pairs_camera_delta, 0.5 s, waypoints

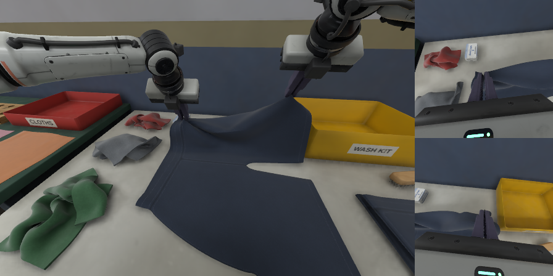R 240 -133 445, 14 26 96, 98 12 -18, 3. L -82 -78 539, 4 32 95, 100 4 -6, 7. Base. Head 0 34. Camera 372, 0 -83 -56

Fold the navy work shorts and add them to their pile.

R: position x=+0 y=+0 z=+0 grip=-3 | L: position x=+0 y=+0 z=+0 grip=+1 | base forward=-68 left=+0 turn_left=+0.0 | head pan=+0.1 tilt=+0.0
